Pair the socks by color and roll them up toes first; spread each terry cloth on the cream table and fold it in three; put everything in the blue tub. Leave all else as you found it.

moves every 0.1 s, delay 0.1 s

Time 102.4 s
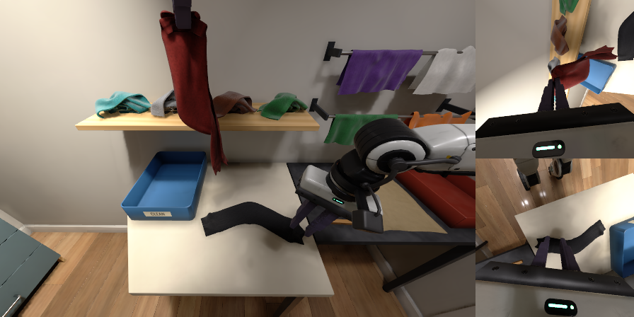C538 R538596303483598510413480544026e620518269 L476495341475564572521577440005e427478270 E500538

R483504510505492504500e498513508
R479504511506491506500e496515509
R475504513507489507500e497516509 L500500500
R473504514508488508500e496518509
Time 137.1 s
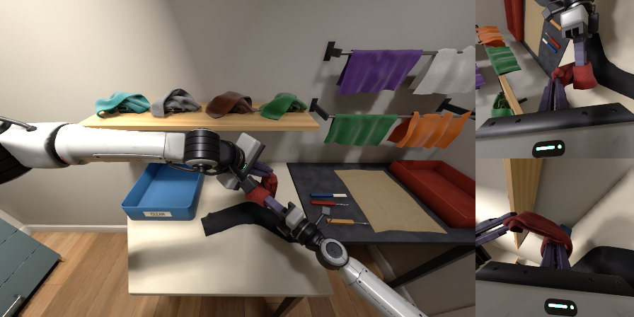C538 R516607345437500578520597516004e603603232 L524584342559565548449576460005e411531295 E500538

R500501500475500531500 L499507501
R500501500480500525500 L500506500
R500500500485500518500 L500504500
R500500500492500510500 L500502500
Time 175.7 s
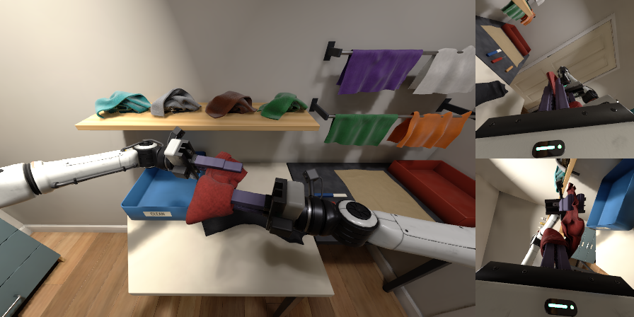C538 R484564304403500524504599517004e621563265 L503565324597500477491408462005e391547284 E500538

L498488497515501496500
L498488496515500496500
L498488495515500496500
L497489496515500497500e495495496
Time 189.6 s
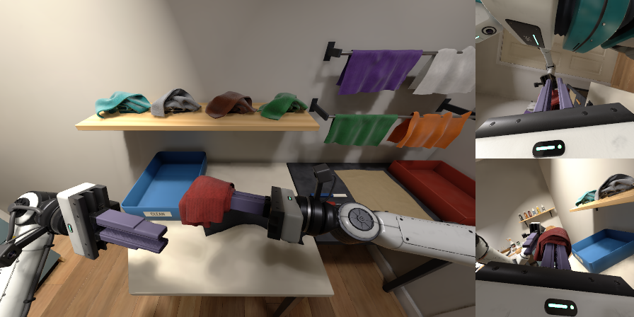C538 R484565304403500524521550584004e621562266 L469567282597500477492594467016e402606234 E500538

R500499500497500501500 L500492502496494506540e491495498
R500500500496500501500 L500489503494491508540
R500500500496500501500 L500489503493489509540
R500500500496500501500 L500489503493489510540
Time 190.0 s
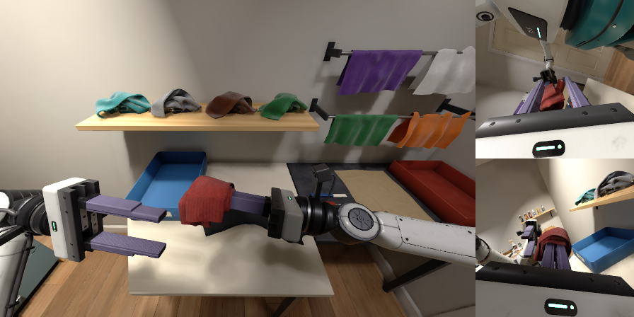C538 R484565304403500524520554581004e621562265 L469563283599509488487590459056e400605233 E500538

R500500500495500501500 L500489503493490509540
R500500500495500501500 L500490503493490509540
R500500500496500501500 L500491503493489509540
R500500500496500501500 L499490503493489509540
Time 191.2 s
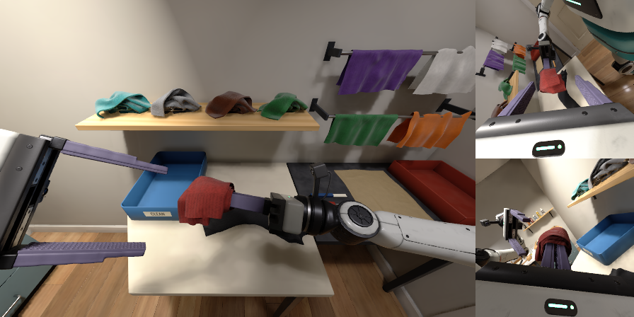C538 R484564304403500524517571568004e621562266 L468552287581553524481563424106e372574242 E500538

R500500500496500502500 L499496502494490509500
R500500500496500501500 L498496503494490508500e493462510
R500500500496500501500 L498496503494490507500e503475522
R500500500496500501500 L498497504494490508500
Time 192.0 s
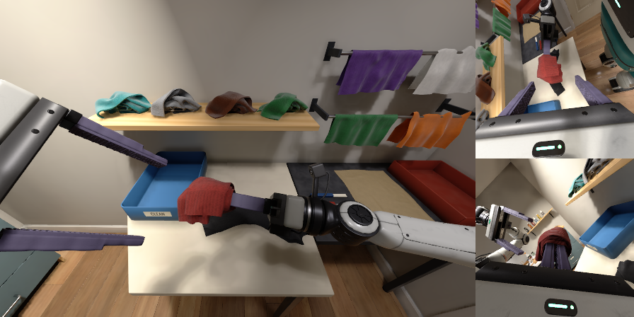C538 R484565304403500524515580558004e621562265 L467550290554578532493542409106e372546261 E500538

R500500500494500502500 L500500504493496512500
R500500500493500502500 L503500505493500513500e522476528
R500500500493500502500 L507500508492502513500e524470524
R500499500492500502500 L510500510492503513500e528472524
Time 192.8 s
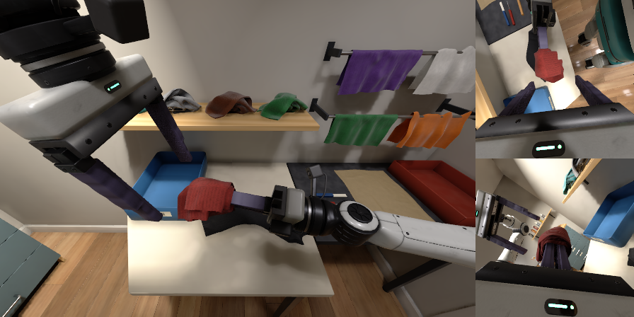C538 R484564304403500524510591540004e621562265 L473550298518598510481513403106e395523285 E500538

R500500500493500502500 L516500515493502512500e533471509
R500500500495500501500 L512500512495502509500e525477504
R500500500497500501500 L507500508498501505500e515485501
Le506494500
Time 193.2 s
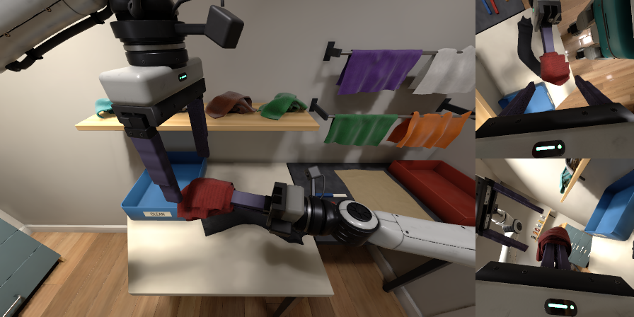C538 R484564304403500524508595531004e621562265 L479550304501600500477500403106e409511290 E500538

R500500500499500500500 L500500500500500500500
hold
hold
hold
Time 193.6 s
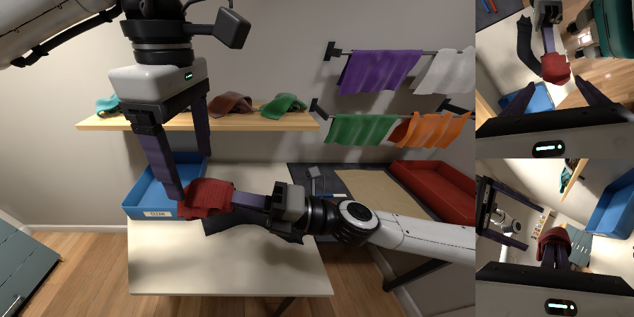C538 R484564304403500524508595530004e621562265 L480550304500600500477500403106e411510290 E500538

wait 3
L500505500e498498498
L501511500500501500500e496498497
L501518501e495498497
L500522501e494498497
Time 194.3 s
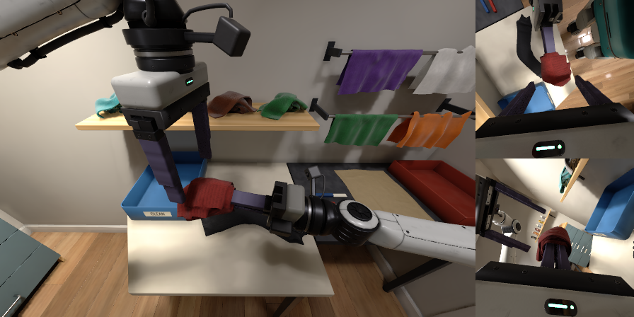C538 R484564304403500524508595530004e621562265 L480552304500600500476500403106e410509289 E500538

L500524500e494499497
L501525500e496503499
L501525500
L500524500
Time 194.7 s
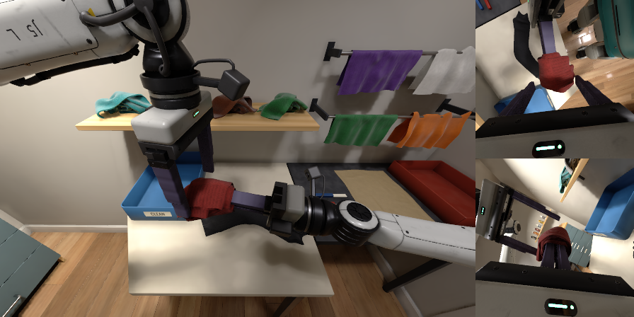C538 R484564304403500524508595530004e621562265 L480563305500600500476500403106e408510288 E500538

L500519500
L500513500
L501507500
hold
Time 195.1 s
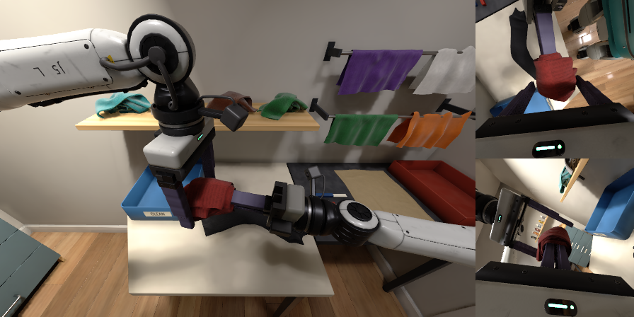C538 R484564304403500524508595530004e621562265 L480571304500600500476500403106e407514289 E500538

hold
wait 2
L500500500500501500497
hold
hold
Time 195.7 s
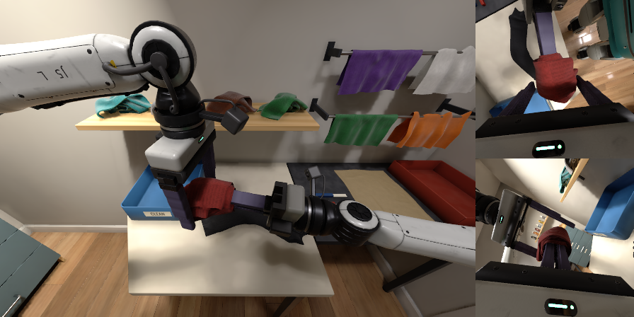C538 R484564304403500524508595530004e621562265 L480572304500600500476500403106e407514290 E500538

L500500500500500500497
hold
L500500500500500500497
hold
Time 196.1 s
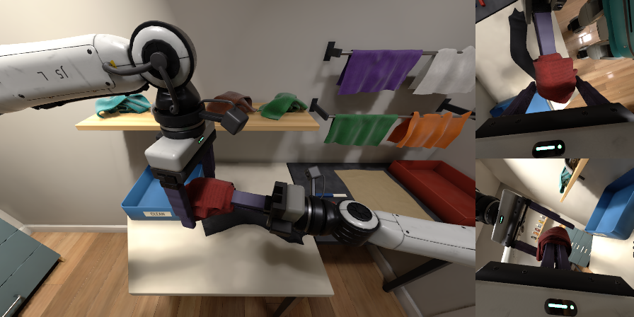C538 R484564304403500524508595530004e621562265 L480572304500600500475500403100e407514290 E500538

L500500500500500500497
hold
L500500500500500500497
hold
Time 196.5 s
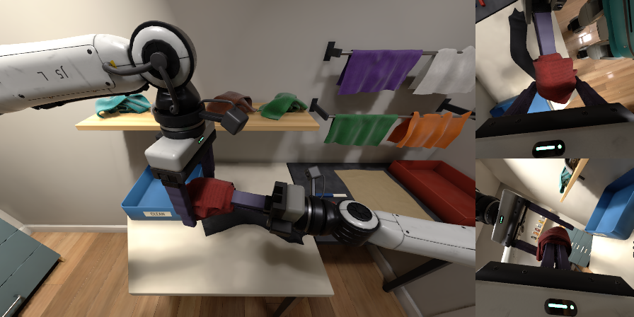C538 R484564304403500524508595530004e621562265 L480572304500600500475500403094e407514290 E500538

L500500500500500500497
hold
L500500500500500500497
hold
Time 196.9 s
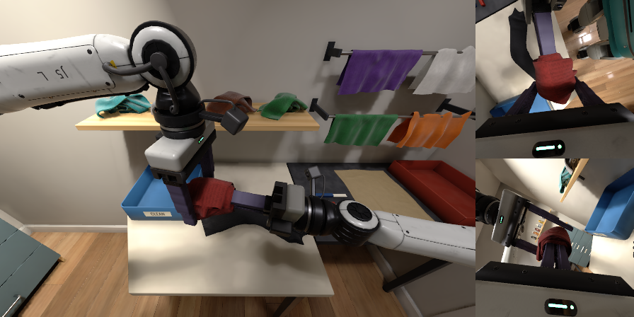C538 R484564304403500524508595530004e621562265 L480572304500600500475500403088e407514290 E500538

L500500500500500500497
hold
L500500500500500500497
hold
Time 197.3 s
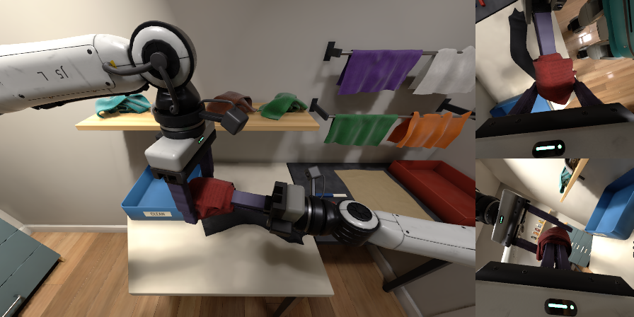C538 R484564304403500524508595530004e621562265 L480572304500600500475500403082e407514290 E500538

L500500500500500500497
hold
L500500500500500500497
hold
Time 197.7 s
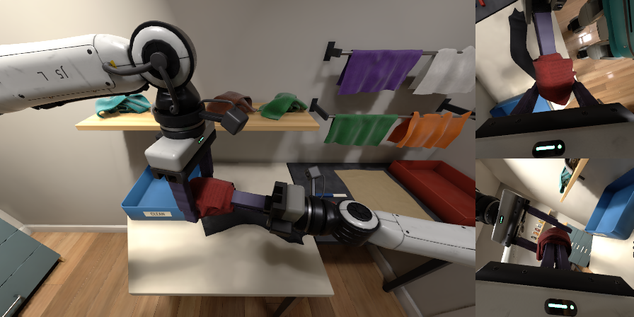C538 R484564304403500524508595530004e621562265 L480572304500600500475500403076e407514290 E500538

L500500500500500500497
hold
L500500500500500500497
hold
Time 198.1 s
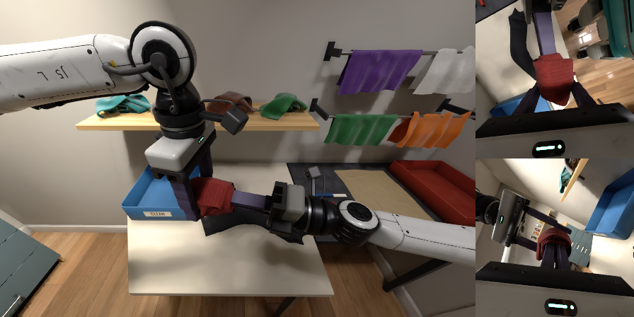C538 R484564304403500524508595530004e621562265 L480572304500600500475500403070e407514290 E500538

L500500500500500500497
hold
L500500500500500500497
hold
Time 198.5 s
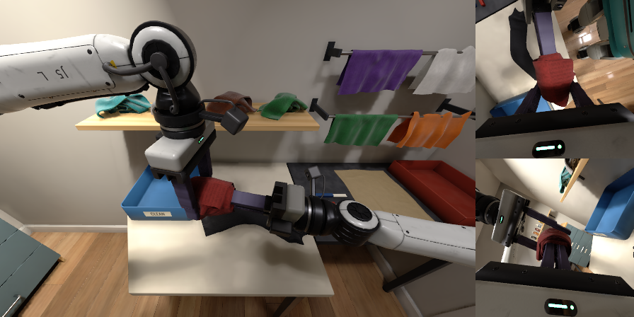C538 R484564304403500524508595530004e621562265 L480572305500600500475500403064e407514290 E500538

L500500500500500500497
hold
L500500499500500500497
hold
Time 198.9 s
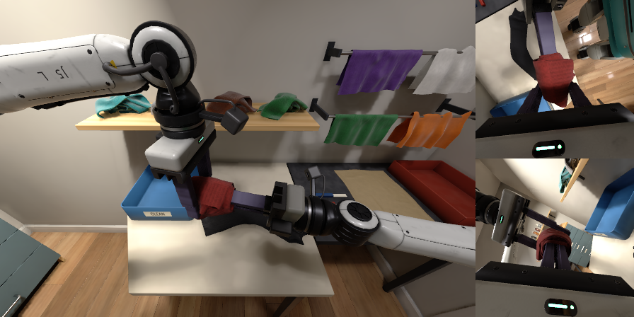C538 R484564304403500524507595530004e621562265 L480572305501600500475500403058e407514290 E500538

L500500500500500500497
hold
L500500499500500500497
hold
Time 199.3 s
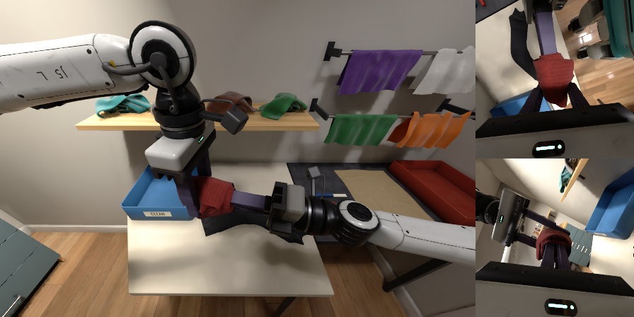C538 R484564304403500524507595530004e621562265 L480572305501600500476501403053e407514289 E500538

L500500499500500500497
hold
R500500502 L499500499499500500497
hold
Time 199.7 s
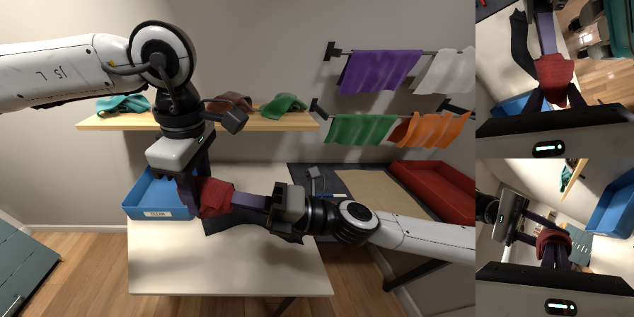C538 R484564304403500523507595530004e621562265 L480572305501600501476501403048e407514289 E500538

L500501499500500501497
hold
L500500498500501500497
hold
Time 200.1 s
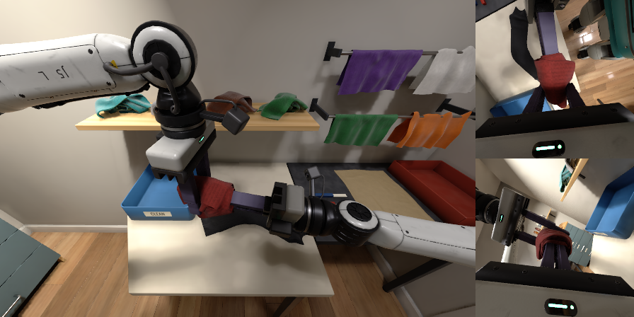C538 R484564303403500523507595530004e621562265 L480572305500600501476501403044e407514290 E500538

L500500498499500500497
hold
L500501498499501500497
hold
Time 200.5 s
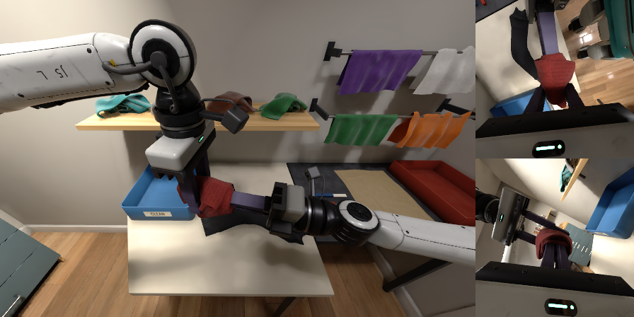C538 R484564303403500523507595530004e621562265 L480572305500600501476501403041e407514289 E500538

L500501498500500500497
L500500498500500500497
L500500498499501500497
L500501498499501500497
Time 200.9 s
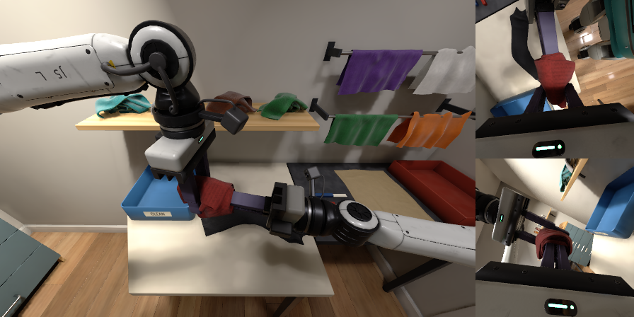C538 R484564303403500523507595530004e621562265 L480572305501600501476501403040e407514289 E500538

L500501498499500501497
L500500498499500501497
L500500498499501500497
L500501498500501500497
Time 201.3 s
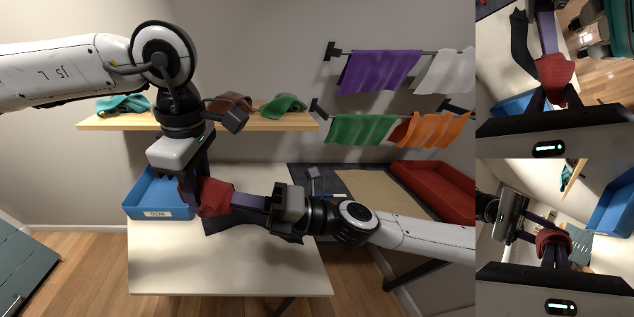C538 R484564303403500523507595530004e621562265 L480572305500600501476501403039e407514290 E500538

L500501498500500500497
L500500498499500500497
L500500498499500500497
L500501498499501500497
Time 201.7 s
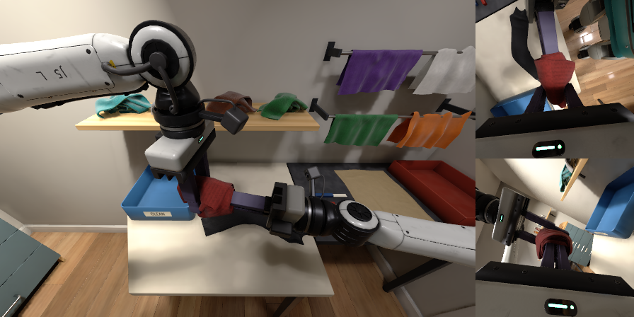C538 R484564303403500523507595530004e621562265 L480572305500600501476501403039e407514289 E500538

L500501498499501500497
L500500498499500500497
R500500500500500500500 L501500498499500500497
L501501498500501500497
L500501498500501500497
L500500498499500500497
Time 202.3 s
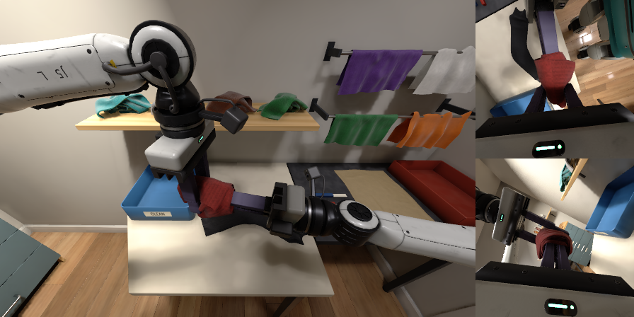C538 R484565303403500523507595529004e621562265 L480572305500600501476501403038e407514289 E500538

L500500499499500500497
R500500502500501500510 L501500499500500500497
R500500501500501500506 L501500499500500500497
L501500498499500500497
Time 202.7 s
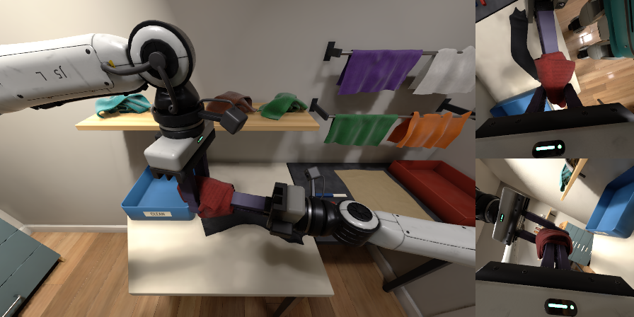C538 R484564303403500523507595529004e621562265 L480572305501600501476501403037e407514289 E500538

L501500498499501500497
R499500503500500500497 L501500499500501500497
L501500498500500500497
R499500502 L502500498499500500497
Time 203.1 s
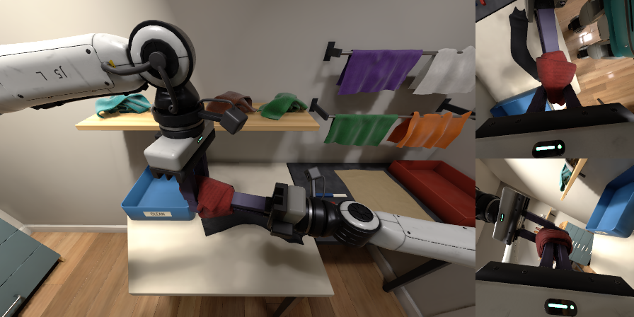C538 R484564303403500522507595529007e621562265 L480572305500600501476501403035e407514289 E500538

R500500502501501500503 L502501498499500500497
L502501498499501500497
L501500498499501500497
L501500498499500499497
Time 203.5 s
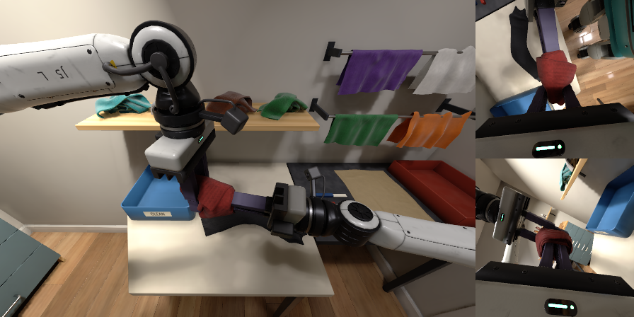C538 R484564303402500522507595529009e621562265 L480572305500600501476501403033e407514290 E500538

L502500498500500499497
L502500498500501500497
L502500498499501500497
L502500498499500500497
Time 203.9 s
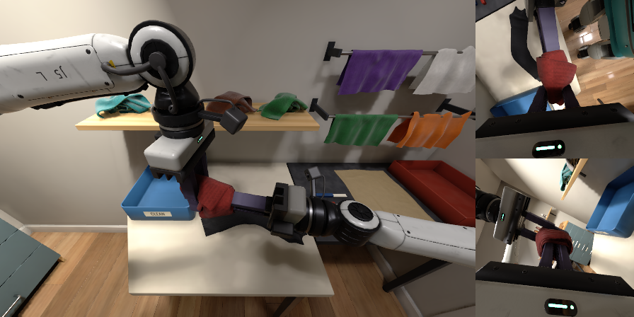C538 R484564303402500522507595529009e622562265 L480572305500600501476501403030e407514289 E500538

L502500497500500500497
L502500497500501499497
L502500498499501499497
L502501498499500500497
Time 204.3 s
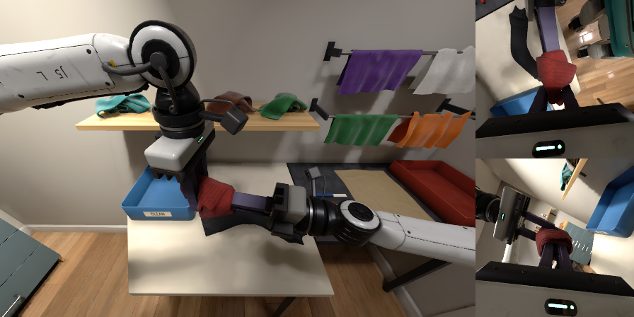C538 R484564302402500522507595529009e622562265 L480572305500600501476501403029e407514289 E500538

L502501498499500500497
L503500497500501499497
L502500497500501499497
L501500498499501499497
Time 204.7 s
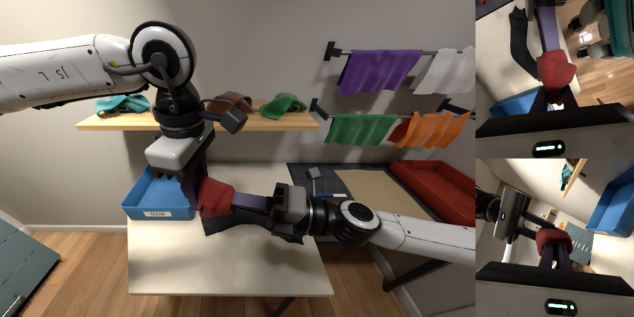C538 R484564302402500522507595529009e622562265 L480572305500600501476501403027e407514289 E500538

L499500498499500500497
L496500499499500500497
R499500503 L493500499499501500497
L491501500499501500497
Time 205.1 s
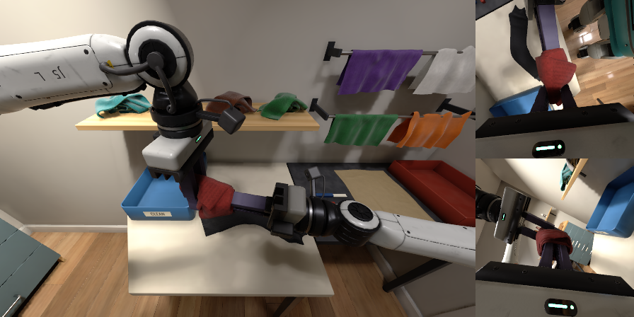C538 R484564303402500522507595530009e621562265 L478572305500600500476500403024e406514289 E500538

L491501500500500499497
L491500501500500500497
L491500501500500500497
L493500501500500500497
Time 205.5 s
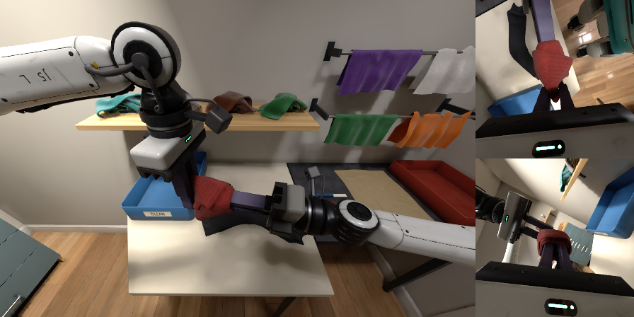C538 R484564303403500523507595530009e621562265 L475572305500600500476500403018e402515288 E500538

L495500501500500500497
L497500501500500500497
L499500501500500500497
L500500500500500500497
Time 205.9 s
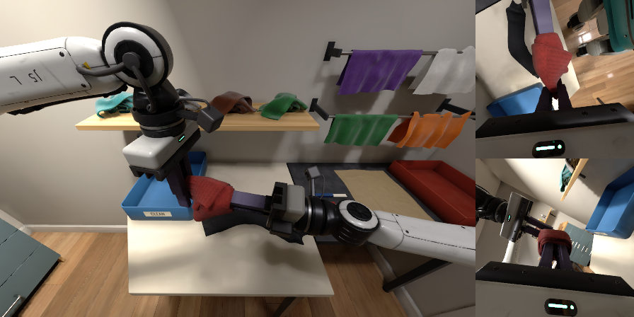C538 R484564303403500523507595530009e621562265 L472572306501600500476500403012e400516287 E500538

L500500500
L500500500500500500497
hold
L503500499
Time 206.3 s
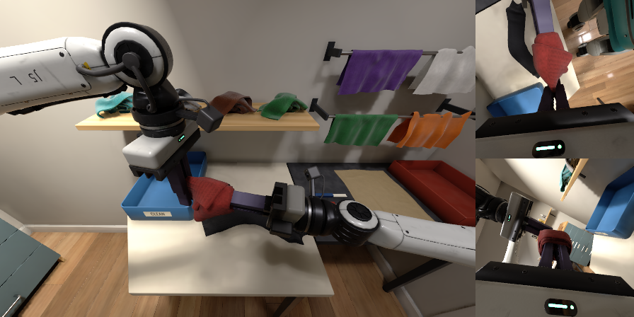C538 R484564303403500523507595530009e621562265 L472572306501600500476500403006e400516287 E500538

L507500499
L510500499500500501500
L509500498500499501506
L506500498
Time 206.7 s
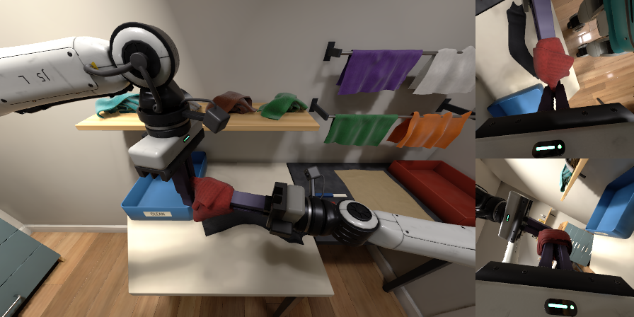C538 R484564303403500523507595530009e621562265 L475572305500600500476500403006e403516288 E500538

hold
hold
hold
hold
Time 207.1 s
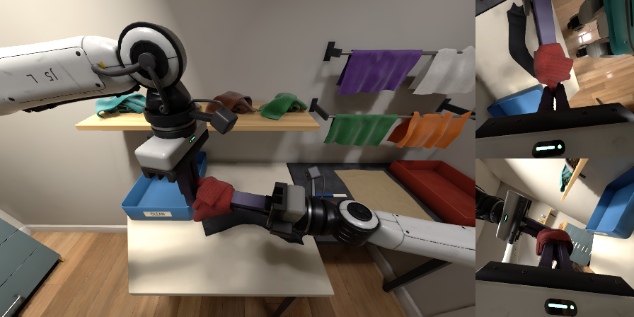C538 R484564303403500523507595530009e621562265 L476572305500600500477500403006e404515288 E500538

R499500500500500500497 L498497501500501500540
L497493502500501500540
L496488502500500500533
L497484501
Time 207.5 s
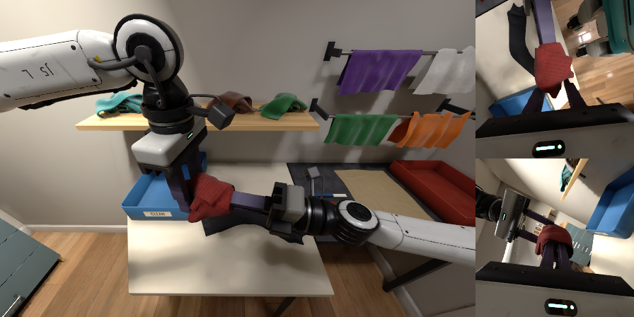C538 R484564303403500523507595530004e621562265 L475570305500600500476500403056e404515288 E500538

R500500500500500500497 L498481500
L498481501
L498480501
R500500500500500500505 L499479500e502487495
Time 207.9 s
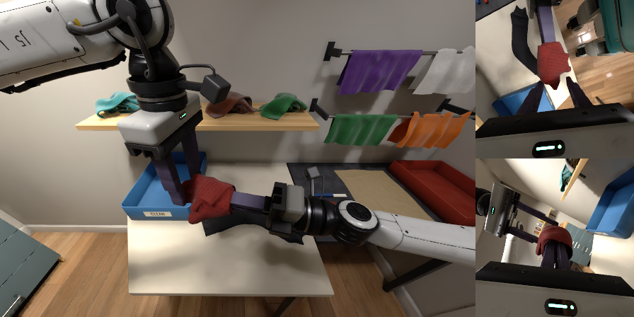C538 R484564303403500523507595530004e621562265 L474562306500600500476500403060e404512287 E500538

L500478500e503481492
L500478500e503480491
L499481500e503485494
L499486500
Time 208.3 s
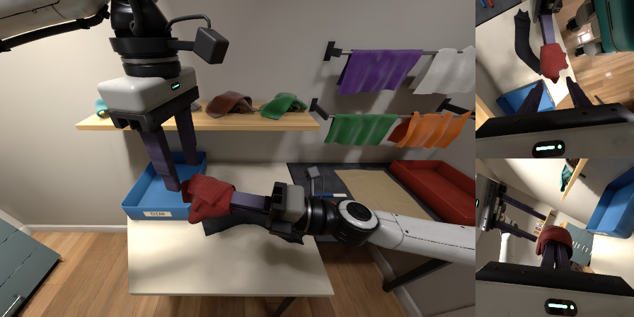C538 R484564303403500523507595530004e621562266 L474552306500600500476500403060e405504284 E500538

L500493500
hold
hold
L500500500
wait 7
R501502501501501499500
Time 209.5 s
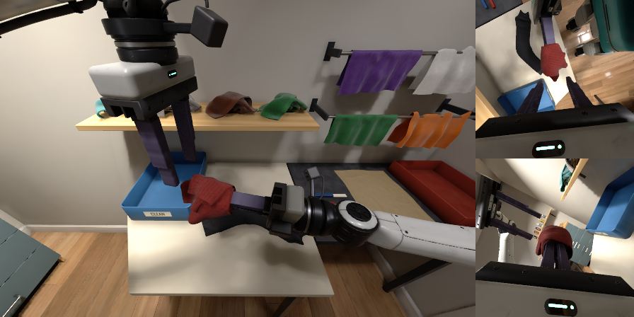C538 R484565303403500523507595530004e621563265 L474549306500600500476500403060e406503283 E500538

R502510504504502497500
R503522508509503494500
R505535511514503491500
R508547512520504486500
